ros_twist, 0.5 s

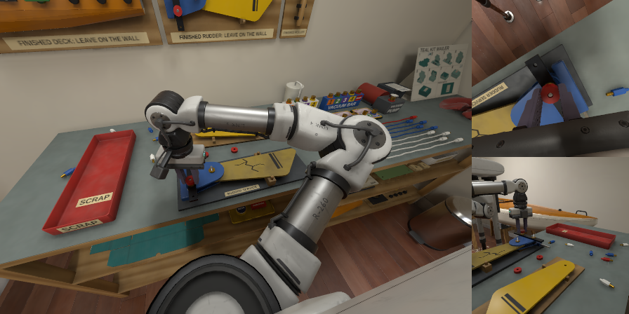R 567 25 87, 0 0 -100, 30 95 0, 27. Base. Camera 248 -23 474, 68 -20 -71, -29 -96 0

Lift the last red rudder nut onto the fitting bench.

twist: {linear: {x: 0.000, y: 0.000, z: 0.000}, angular: {x: 0.00, y: 0.00, z: 2.11}}
gripper: {position: 0.000}
cmd_vel: {linear: {x: 0.000, y: 0.000}, angular: {z: 0.000}}
